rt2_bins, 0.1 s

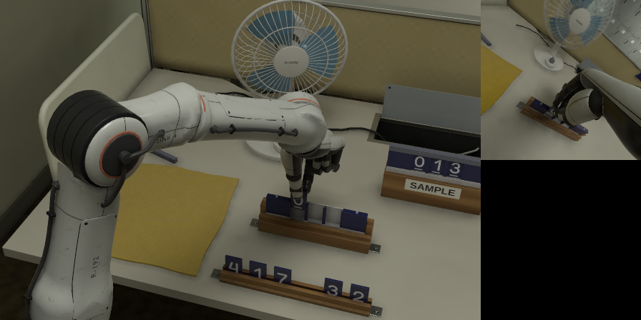R 657 -31 124, 1 1 -100, 96 28 1, 0, tips 22 56 176, 34 77 178, 9 77 178, -14 61 80, -31 60 72. Base. Camera -326 -580 1046, 65 46 -60, 57 -82 -1

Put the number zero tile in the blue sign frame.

0 128 128 124 128 128 127 255 128 128 128 128 128 128 128 128 128 128 128 128 128 128 128 128 128 128
